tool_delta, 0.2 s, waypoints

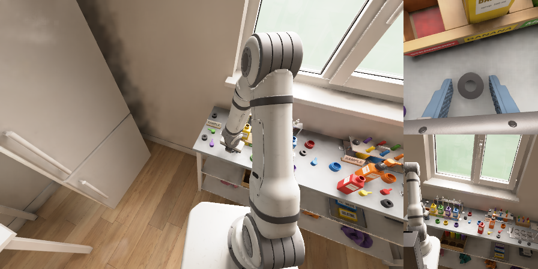R 166 732 477, 18 94 29, 85 0 -52, 49. Base. Camera 750, 0 79 62, 100 0 0

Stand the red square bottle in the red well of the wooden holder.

R500500499500500500517 B500500500
